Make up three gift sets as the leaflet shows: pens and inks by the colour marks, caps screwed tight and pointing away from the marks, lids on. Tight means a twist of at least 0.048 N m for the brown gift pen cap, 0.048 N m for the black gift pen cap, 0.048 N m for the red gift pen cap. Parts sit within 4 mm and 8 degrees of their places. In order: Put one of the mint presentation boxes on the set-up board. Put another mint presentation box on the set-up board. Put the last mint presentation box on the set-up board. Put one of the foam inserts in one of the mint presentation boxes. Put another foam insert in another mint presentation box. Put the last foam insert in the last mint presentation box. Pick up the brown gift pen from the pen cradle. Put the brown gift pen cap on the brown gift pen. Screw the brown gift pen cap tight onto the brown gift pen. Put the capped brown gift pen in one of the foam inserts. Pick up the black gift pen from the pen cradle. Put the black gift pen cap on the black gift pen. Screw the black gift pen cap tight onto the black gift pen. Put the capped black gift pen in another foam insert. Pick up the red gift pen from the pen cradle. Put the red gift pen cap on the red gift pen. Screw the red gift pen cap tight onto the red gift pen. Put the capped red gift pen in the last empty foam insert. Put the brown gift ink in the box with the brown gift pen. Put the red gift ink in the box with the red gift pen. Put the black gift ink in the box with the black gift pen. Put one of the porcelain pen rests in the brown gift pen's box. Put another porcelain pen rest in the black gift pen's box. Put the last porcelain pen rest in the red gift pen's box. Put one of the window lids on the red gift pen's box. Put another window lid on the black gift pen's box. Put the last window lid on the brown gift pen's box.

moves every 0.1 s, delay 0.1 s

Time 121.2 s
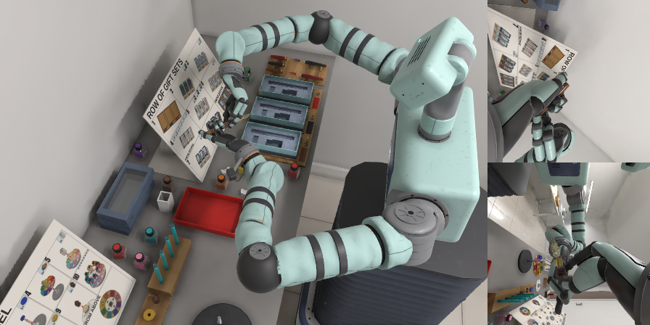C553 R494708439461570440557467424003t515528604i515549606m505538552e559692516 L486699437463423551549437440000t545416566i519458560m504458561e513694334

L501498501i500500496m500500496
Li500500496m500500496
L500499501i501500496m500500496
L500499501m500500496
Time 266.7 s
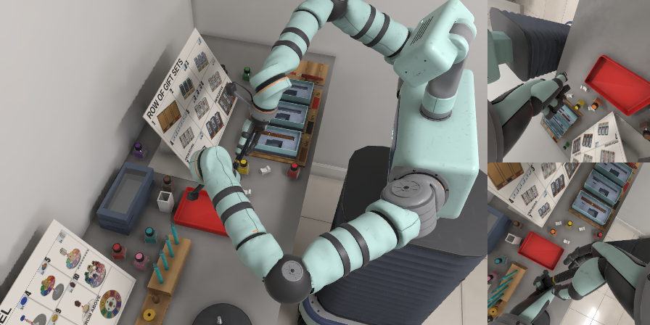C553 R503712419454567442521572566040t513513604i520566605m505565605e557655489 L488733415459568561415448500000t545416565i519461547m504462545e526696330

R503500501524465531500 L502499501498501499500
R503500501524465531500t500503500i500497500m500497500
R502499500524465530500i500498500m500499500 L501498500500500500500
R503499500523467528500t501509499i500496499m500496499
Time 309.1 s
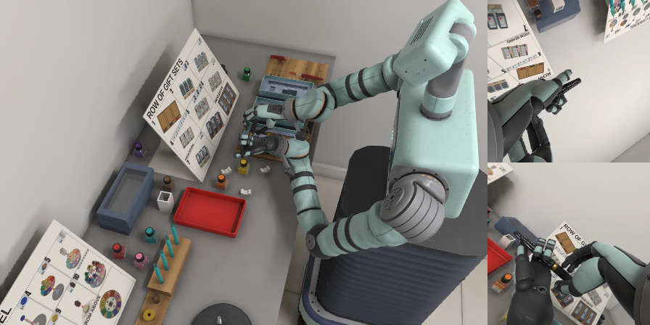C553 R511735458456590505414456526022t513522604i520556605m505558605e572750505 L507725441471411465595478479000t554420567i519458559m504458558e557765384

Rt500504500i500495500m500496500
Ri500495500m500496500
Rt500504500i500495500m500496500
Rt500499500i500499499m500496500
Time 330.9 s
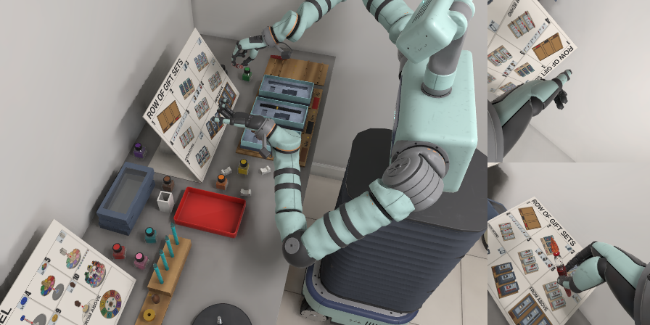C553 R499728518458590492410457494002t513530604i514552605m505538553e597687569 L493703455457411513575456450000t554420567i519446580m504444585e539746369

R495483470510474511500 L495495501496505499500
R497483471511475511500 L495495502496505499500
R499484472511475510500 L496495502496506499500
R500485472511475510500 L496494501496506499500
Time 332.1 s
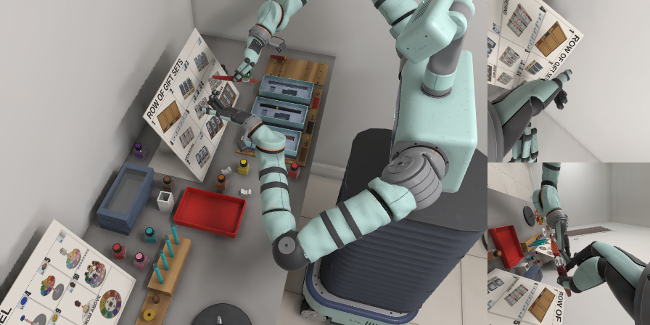C553 R499711484438574474498465406002t513530604i514552605m505538553e584657550 L486699459459417538559444442000t554420567i519446580m504444585e532729360

R508493483513476508500 L495494503496505498500
R508493484513476508500 L495495502496505498500
R508494486513477507500 L496494502496505499500
R508495488512479506500 L496495502496505499500
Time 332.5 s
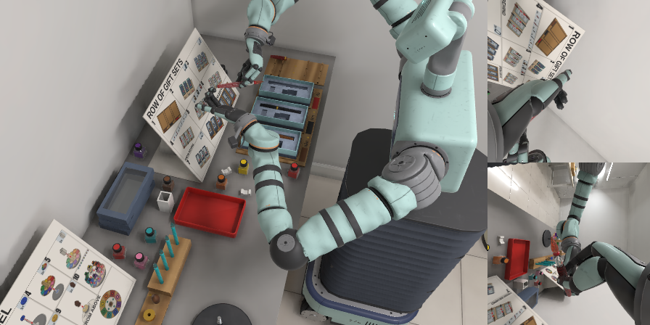C553 R502708476440573466537487408002t513530604i514552605m505538553e580652541 L483697460460420545554440441000t554420567i519446580m504444585e530723358

R507496491509484504500 L497495502497504499500
R505497494506490502500 L499496501498502500500
R503498498503495501500 L500497501499501500500
hold
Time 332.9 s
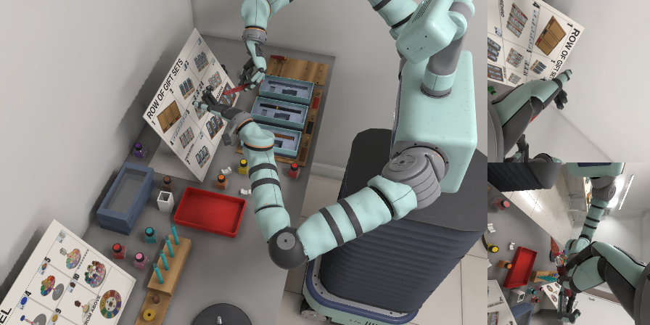C553 R504708473444574462556500417002t513530604i514552605m505538553e577649534 L481696461462422550550437441000t554420567i519446580m504444585e529718356

hold
R501498500
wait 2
L502499500
R502499501 L503499501
hold
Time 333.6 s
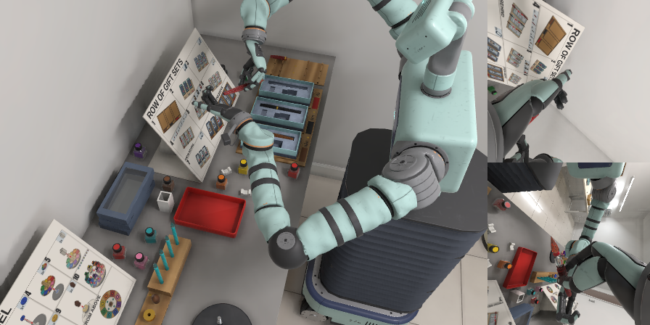C553 R504708473445574462556500417002t513530604i514552605m505538553e577649534 L482696461462423550550437441000t554420567i519446580m504444585e529718356

hold
hold
L505497501499500501500i500501499m500501499
L509496502499500502500i500502498m500502498
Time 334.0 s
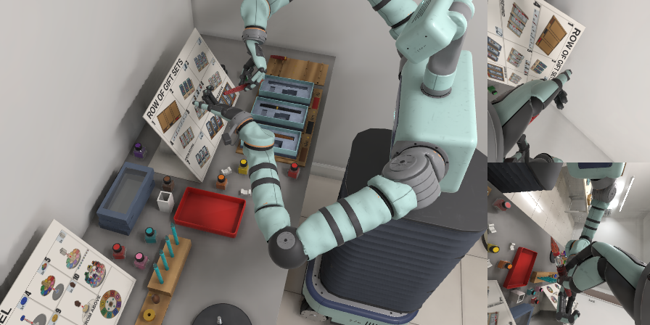C553 R504708473444574462556500417002t513530604i514552605m505538553e577649534 L482696461462423551550437441000t554420567i519446580m504444585e529718357

L514498506m500503497
L517500510t499500500i500503497m500503497
L519501513i500503496m500504496
L519501513t499499500i500503496m500504496
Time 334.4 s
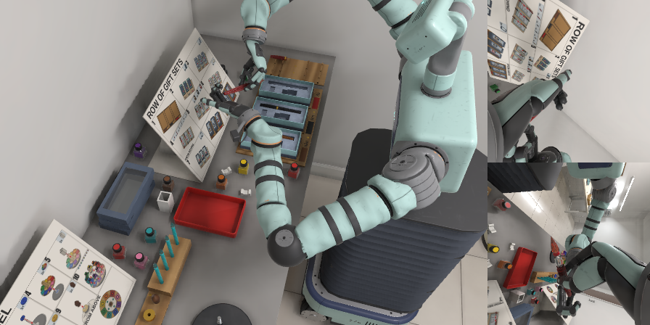C553 R504708473444574462556500417002t513530604i514552605m505538553e577649534 L488696465463422551551437441000t554419567i519448577m504448581e529719358

L517501511t497499499i500503496m500504495
L515501509i500503496m500503495
L512500508t499500500i500503496m500503495
L509499505t496498499i500503495m500503495
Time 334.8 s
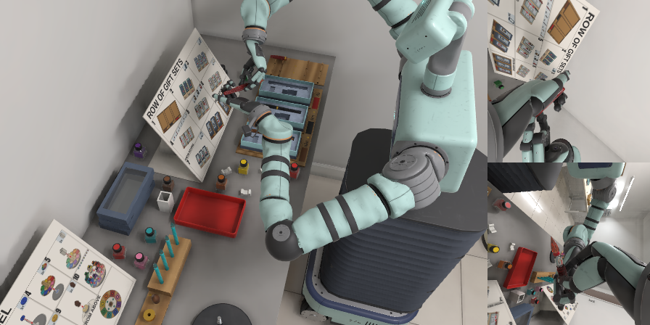C553 R504708473444574462556500417002t513530604i514552605m505538553e577649534 L495698469463422551551437441000t551418566i519452572m504452575e528721362

L505499503t495498499i500503495m500503495
Lt496498499i500502496m500502495
Lt497499499i500502496m500502495
Lt498499499i500501497
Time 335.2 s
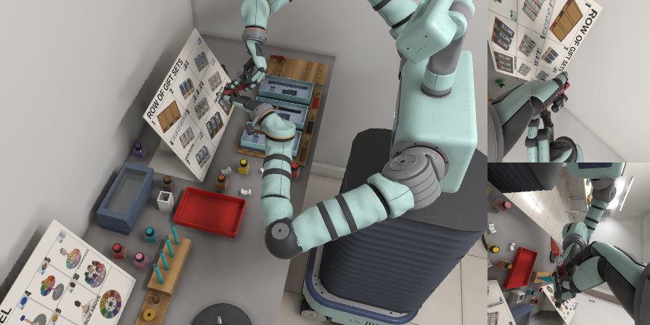C553 R504708473444574462556500417002t513530604i514552605m505538553e577649534 L496698470463422551551437441000t547416566i519455566m504455569e528722364

Li500501497m500501497
Li500501497m500501497
Li500501497m500501496
Li500501497m500501496
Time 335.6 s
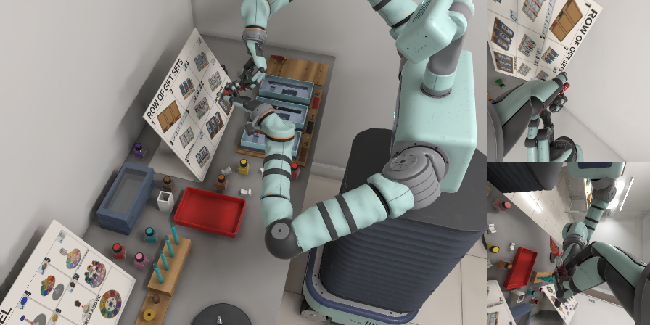C553 R504708473444574462556500417002t513530604i514552605m505538553e577649534 L496698470463422551551437441000t545416565i519457562m504457565e528722364

Li500501497m500501496
Li500501496m500501496
Rt503510497i501489497 Li500500496m500500496
L501498501i500500496m500500496
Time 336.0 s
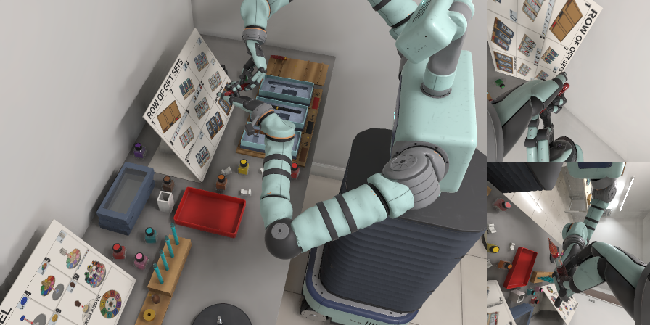C553 R504708473445574462557500417002t512530604i514552605m505538553e577649534 L496698470463422551551437441000t545416565i519458558m504458560e528722364

Li500500496m500500496
L500499501m500500496e498496501
L500498501i501500497m500500496e498496502
Rt502508498i501491497 L500498501i501500497m500499496
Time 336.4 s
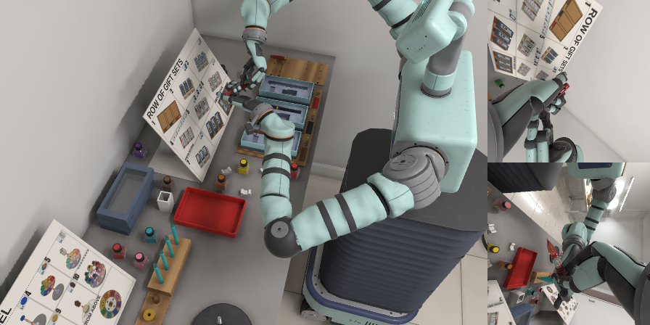C553 R504708473444574462557500418002t513530604i513552605m505538552e577649534 L496698471463422551551437441000t545416565i519458554m504458555e527721364

Rt502504499i501495498 L500498501i500499497
Rt502503499i501496499m500500501 L500498501i500499497m500499496
Rm500500502 L500498501i500499497
Ri500496499 L500498502i500499497m500499496
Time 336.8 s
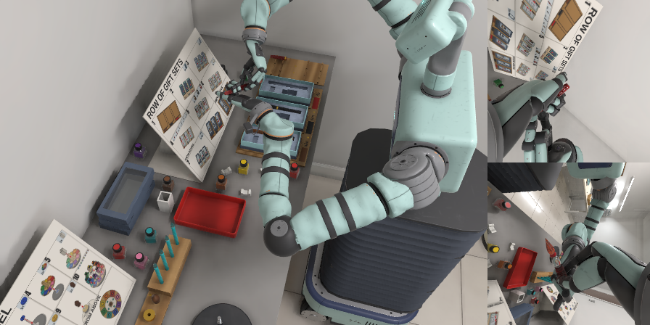C553 R504708473444574462556500417003t513529604i513552605m505538553e577649534 L495698472463422551551437441000t545416565i519459552m504459553e527721365

Rt501504499 Li500499497m500499496
L500498501i500499497
L500498501i500499497m500499496
Li500499497
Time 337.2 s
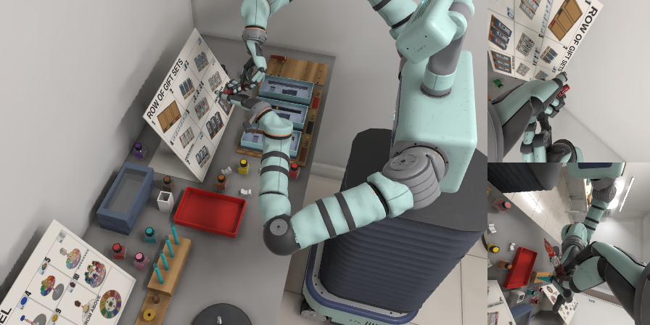C553 R504708473444574462556500417002t514530604i513552605m506538554e577649534 L494698472463422551551437441000t545416565i519460550m504460550e527721366

Li500499497m500499496
hold
Lm500498496
hold
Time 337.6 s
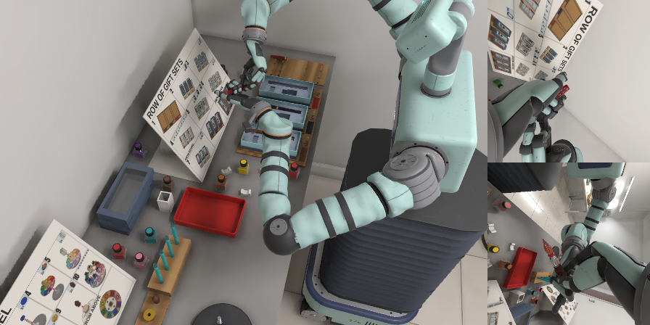C553 R504708473445574462556500417002t514530604i513552605m506538554e577649534 L494698472463422551551437441000t545416565i519461547m504462547e527721366

Rt500502500 Lm500498497
Rt500501500i500499500
Rt500499500i500501500
Rt500498500
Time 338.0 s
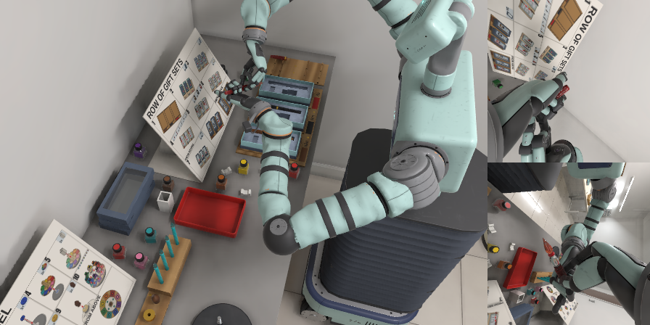C553 R504708473445574462556500417002t513530604i513553605m506538554e577649534 L494698472463422551551437441000t545416565i519461547m504462546e527721366

Rt500497500i500501500
Rt500496500i500502500
Rt500493500i500504500m500500501
Rt500493501i500505500m500498503
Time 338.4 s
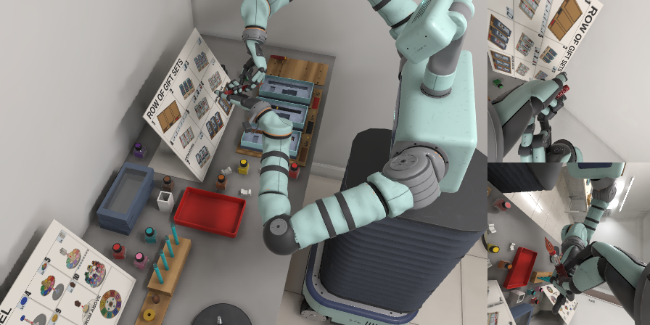C553 R504708473444574462556500417007t513527604i513556605m506538554e577649534 L494698472463422551551437441000t545416565i519461547m504462545e527721366

Rm500500503
Rt500497500i500501500m500500505
R502498500i500499500m500500505
R504495502t500499500
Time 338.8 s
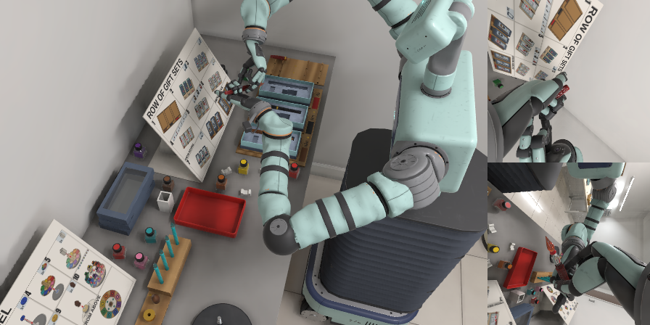C553 R504708473444574462556500417014t513521605i513560605m506537559e577649534 L494698472463422551551437441000t545416565i519461547m504462545e527721366

R506492503
R509488505m500500501
R511485507
R510487506
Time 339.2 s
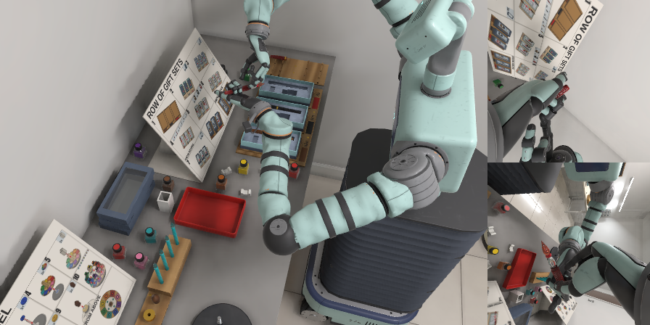C553 R507704475444574462556500417014t513520605i513559605m506536562e579648536 L494698472463422551551437441000t545416565i519461547m504462545e527721366

R508491504
R504494502
hold
R501499499
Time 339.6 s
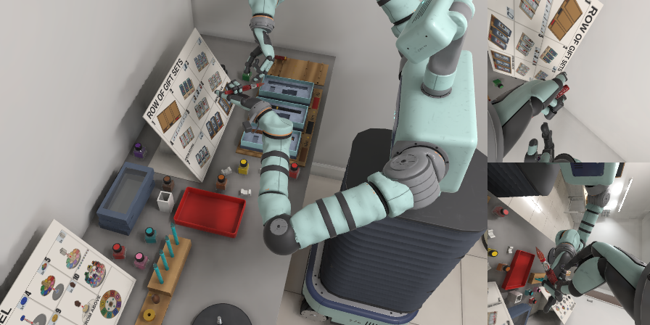C553 R509701477444574462556500417014t513520605i513559605m506536562e583646537 L494698472463422551551437441000t545416565i519461547m504462545e527721366

hold
hold
B506507500
B517518500
B526529500
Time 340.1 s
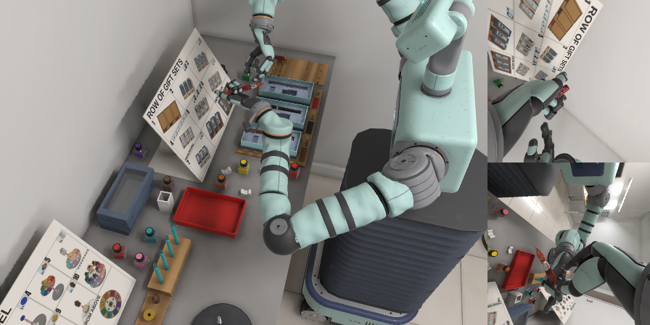C553 R509701476444574462556500417014t513520605i513559605m506536562e581646536 L494697472463422551551437442000t545416565i519461547m504462545e525721365

B531534500
L495501495 B530533500
B524526500
B513515500
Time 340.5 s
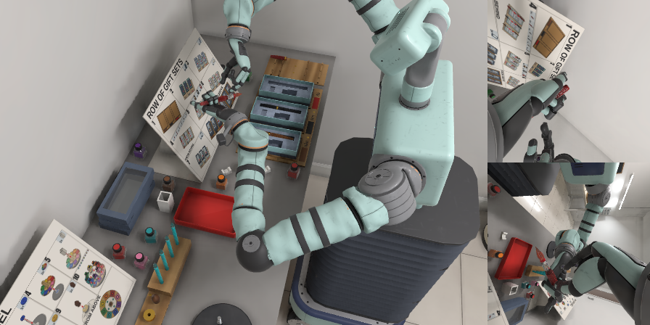C553 R488702463445575463556500417014t513520605i513559605m506536562e563646525 L474699459462423551550437441000t545416565i519461547m504462545e507721353

hold
hold
hold
hold
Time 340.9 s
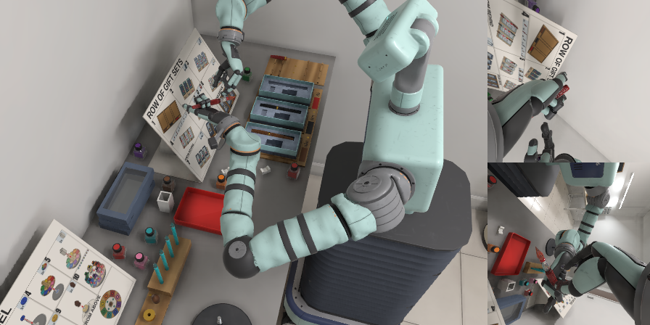C553 R490700464444574462556500417014t513520605i513559605m506536562e563645524 L476697460464422551551437441000t545416565i519461547m504462545e506721353

hold
R497500497500500500500
hold
hold
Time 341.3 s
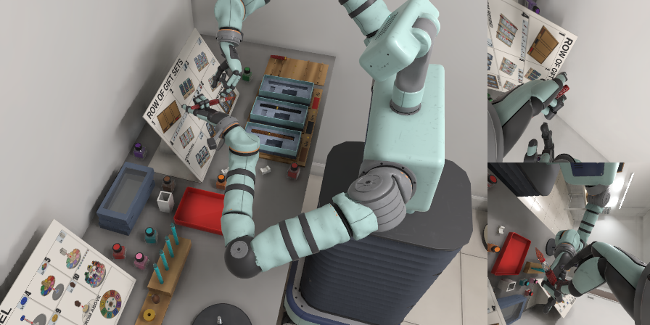C553 R487701463445574462557500418014t513520605i513559605m506536562e562646524 L473698459463422551551437441000t545416565i519461547m504462545e506721353

hold
R502499501
R501502503500503500500
R503504508500508500500i500499500
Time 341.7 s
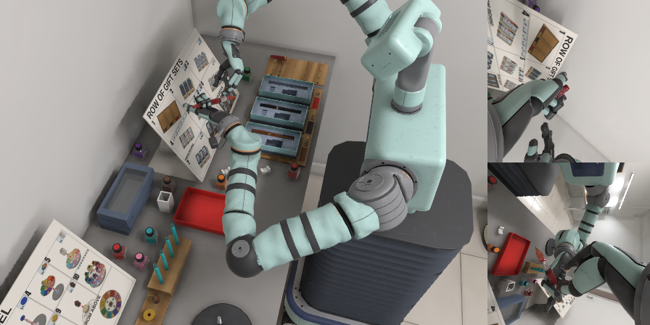C553 R489701463444574462556500417014t513520605i513559605m506536562e562646524 L474697459463422551551437441000t545416565i519461547m504462545e506721353

R508507516500514500500
R511509520500517499500e518500518
R508505514501511499500e511499509
R504501505e502495496
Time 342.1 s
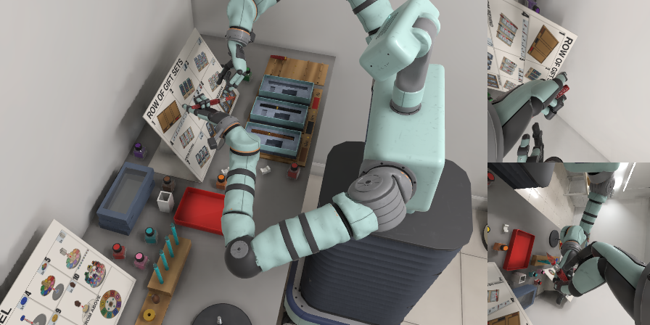C553 R491705471438574474538500408014t513520605i513558605m506536562e570645530 L474697459463422551551437441000t545416565i519461547m504462545e506721353

R503502504500505500500t500501500e504493495
R506508514500514500500e513494503
R510512523501521499500
R513513526500523499500
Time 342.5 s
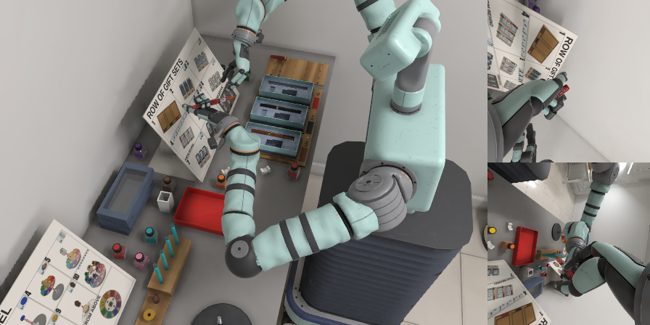C553 R492707474436574482528500404014t513521605i513558605m506536562e573642530 L473698459463422551551437441000t545416565i519461547m504462545e506721353

R513513526500523500500
R512514525501523499500
R510512521501520499500
R507508514500515500500
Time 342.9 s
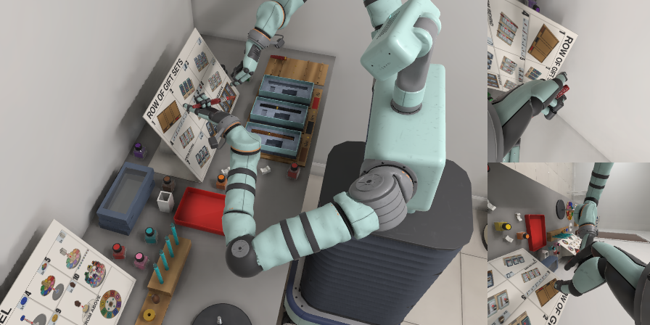C553 R498715488435575507489500401013t513521605i513558605m506536562e583642536 L474697459463422551551437441000t545416565i519461547m504462545e506721353

R504504508500510501500
R503504508500509500500
R505505509500509499500e502505506
R506505510500510499500e504515515
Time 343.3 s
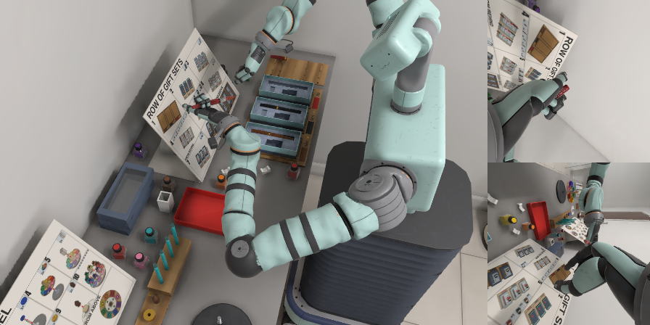C553 R499718493436575518472499404013t513521605i513558605m506536562e586643538 L474698459463422551551437441000t545416565i519461547m504462545e506721353

R508509516501515499500e507528526
R510513522500520499500e508532527
R510513525500523499500e507525520
R510513525500524500500e504519513
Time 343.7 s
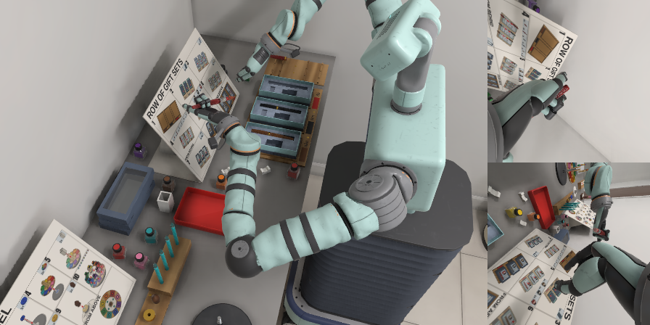C553 R502722500443576531453500412013t513521605i513558605m506536562e589653547 L474698459463422551551437441000t545416565i519461547m504462545e506721353

R510513524500523500500e501514508
R509512524500523500500e498509505
R509513524500524500500e494506502
R510514524500524500500e492504500
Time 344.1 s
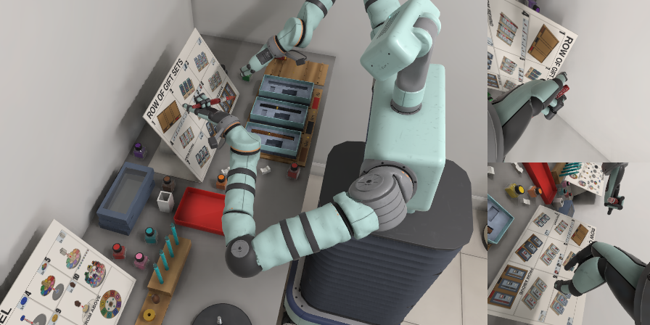C553 R507729512458577548425500434013t513521605i513558605m506536562e590659551 L474697459463422551551437441000t545416565i519461547m504462545e506721353

R509514525500523500500e492508502
R508513525500523500500e491511503
R509514525500523500500e490511503
R509514525500524500500
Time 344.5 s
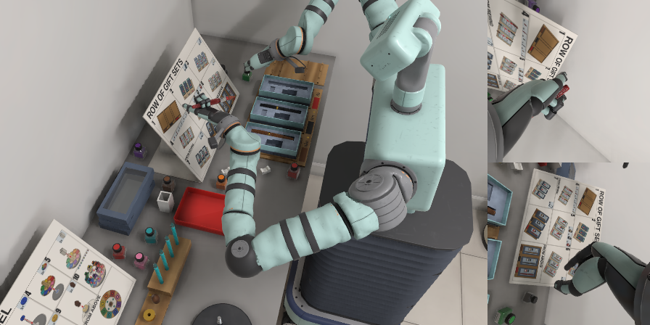C553 R512735524477577559407500464013t513521605i513558605m506536562e588663553 L474697459463422551551437441000t545416565i519461547m504462545e506721353

R509513525500524500500
R509514525499523500500e489510500
R509514525499523500500e490511501
R509514526500523500500e488509499
